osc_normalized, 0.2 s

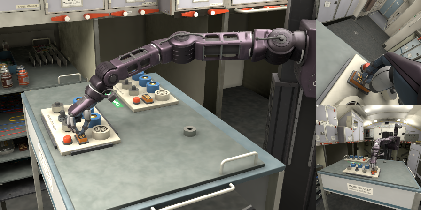R 302 -759 858, 2 -1 -100, 50 -87 2, 0, tips 13 35 103, 20 46 104, 5 47 104, -8 34 56, -18 33 50. Base. Camera 1343 -357 1438, -90 -14 -41, -15 99 0

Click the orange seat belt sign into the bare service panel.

[0.000, 0.007, 0.001, 0.000, 0.000, 0.000, 0.79, 0.001, -0.010, 0.003, 0.000, 0.007, 0.002, 0.006, 0.003, 0.004, 0.000, 0.000, 0.000, 0.000, 0.000, 0.000, 0.000, 0.000, 0.000]
